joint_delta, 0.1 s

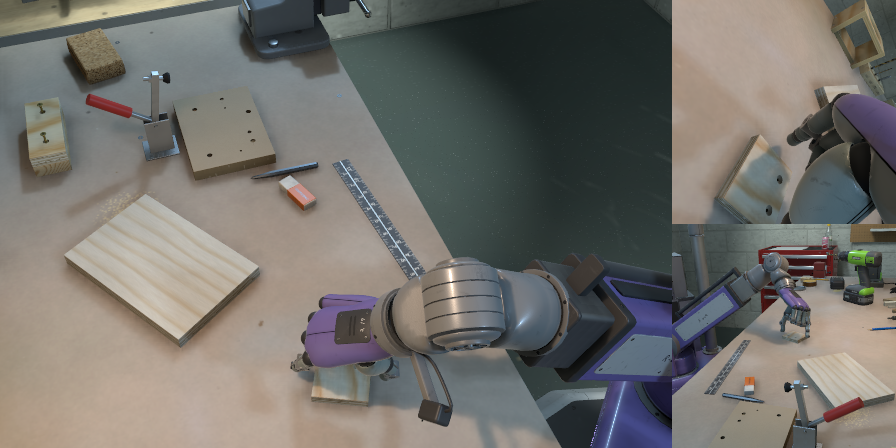R joints -50 124 42 -30 -95 12, 450 325 27, 11 -28 -95, 94 35 0, 54, tips 15 -2 122, 16 97 121, 7 36 87, -9 31 78, -18 32 70. Torso joints 289. Camera 248 736 761, 30 -61 -74, -89 -45 0

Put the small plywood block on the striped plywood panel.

R500495497500505503499t500500500i499500500m500500500r500500500l501500500
